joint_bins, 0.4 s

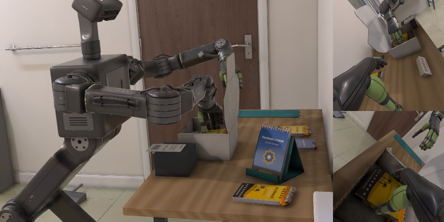R joints 85 15 -89 101 88 -54 -9, 388 111 64, 6 0 -100, -4 100 0, 96, tips 21 -2 126, 22 110 123, 4 108 125, -13 107 121, -28 110 98. L joints 42 79 -25 82 123 -90 -67, 412 436 143, 5 -16 -99, -34 93 -17, 96, tips 15 18 120, 21 -111 121, 4 -112 122, -13 -112 118, -28 -110 98. Torso joints 325. Base. Camera 716 -1463 539, -28 93 -23, 96 27 -7

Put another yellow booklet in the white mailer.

119 127 121 122 122 137 122 215 128 128 128 128 128 128 128 128 128 128 128 128 128 128 128 128 128 128 128 128 128 128 255 128 128 128 128 128 128 128 128 128 128 128 128 128 128 128 128 128 128 128
